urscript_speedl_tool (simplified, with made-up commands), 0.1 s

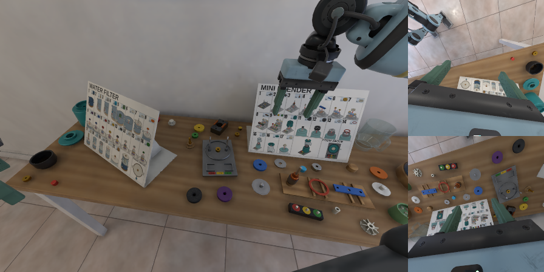R 230 239 350, -1 100 0, -99 -1 17, 69. L -408 291 177, 0 100 0, -79 0 61, 110. Base. Head -12 43. Camera 560, 0 69 73, 100 0 0

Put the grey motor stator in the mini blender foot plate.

right: speedl(in_tool([0.000, 0.000, 0.000, 0.00, 0.00, 0.00]), a=5)
right: rq_move(96)
left: speedl(in_tool([0.000, 0.000, 0.000, 0.00, 0.00, 0.00]), a=5)
left: rq_move(0)
set_base([0.160, 0.157, -0.03])
set_head([0.00, 0.00])
